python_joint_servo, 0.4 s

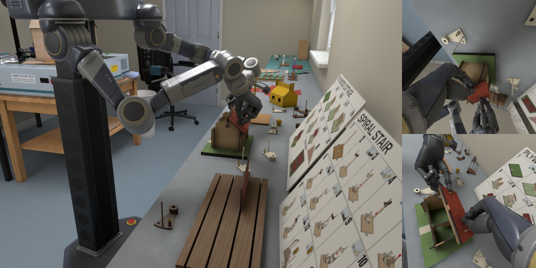R joints 0 55 -42 70 53 -80 -4, 522 88 117, -23 10 -97, 59 80 -6, 0, tips 16 49 122, 25 50 125, 6 48 124, -10 43 56, -22 42 50. L joints 67 72 -95 78 124 -78 139, 483 207 111, 38 -90 -21, 62 8 78, 0, tips 14 -40 125, 21 -54 125, 6 -54 125, -10 -40 63, -21 -38 55. Torso joints 561. Base. Camera 817 -878 438, -40 85 -35, 91 42 0
right.servo_j([0.006, 0.951, -0.729, 1.225, 0.930, -1.399, -0.078])
right.gripper.move(0.000)
right.move_thumb(0.016, 0.049, 0.122)
right.move_index(0.025, 0.050, 0.125)
right.move_middle(0.006, 0.048, 0.124)
right.move_ring(-0.010, 0.043, 0.056)
right.move_little(-0.022, 0.042, 0.050)
left.servo_j([1.165, 1.261, -1.656, 1.362, 2.173, -1.365, 2.419])
left.gripper.move(0.000)
left.move_thumb(0.014, -0.040, 0.125)
left.move_index(0.021, -0.054, 0.125)
left.move_middle(0.006, -0.054, 0.125)
left.move_ring(-0.010, -0.040, 0.063)
left.move_little(-0.021, -0.038, 0.055)
torso.move(0.561)
base.move(0.000, 0.000, 0.000)

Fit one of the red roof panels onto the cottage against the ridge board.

right.servo_j([0.005, 0.940, -0.741, 1.229, 0.925, -1.406, -0.079])
right.move_thumb(0.014, 0.043, 0.122)
right.move_index(0.025, 0.049, 0.126)
right.move_middle(0.005, 0.050, 0.125)
right.move_little(-0.022, 0.042, 0.051)
left.servo_j([1.164, 1.261, -1.657, 1.362, 2.172, -1.365, 2.421])
left.gripper.move(0.015)
left.move_thumb(0.015, -0.029, 0.124)
left.move_index(0.022, -0.064, 0.125)
left.move_middle(0.007, -0.065, 0.124)
left.move_ring(-0.010, -0.040, 0.064)
left.move_little(-0.021, -0.038, 0.056)
